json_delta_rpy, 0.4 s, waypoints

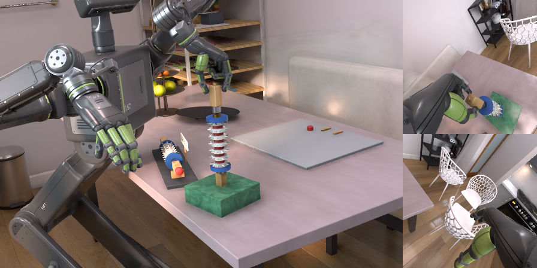R 298 -463 267, 0 0 -100, 94 -35 0, 96, tips 15 -12 123, 21 106 124, 4 106 125, -13 107 122, -28 104 102. L 385 -82 325, -1 -1 -100, -86 -51 1, 19, tips 15 -23 124, 15 -71 125, 6 -44 74, -10 -40 66, -22 -39 59. Base. Camera 816 -1284 604, -35 89 -30, 93 35 -8

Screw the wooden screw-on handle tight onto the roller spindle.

{"right": {"position": {"x": 0.6, "y": 0.3, "z": 0.0}}, "left": {"position": {"x": -0.8, "y": 0.0, "z": -0.8}, "rotation": {"roll": 0.5, "pitch": -0.1, "yaw": 30.2}, "grip": 0.00, "thumb": {"thumb_x": 0.9, "thumb_y": -15.5, "thumb_z": -2.8}, "index": {"index_x": 1.0, "index_y": 14.5, "index_z": -2.9}, "middle": {"middle_x": 0.0, "middle_y": 0.0, "middle_z": -3.0}, "ring": {"ring_x": 0.0, "ring_y": 0.0, "ring_z": -3.0}, "little": {"little_x": 1.0, "little_y": 0.0, "little_z": -3.0}}}
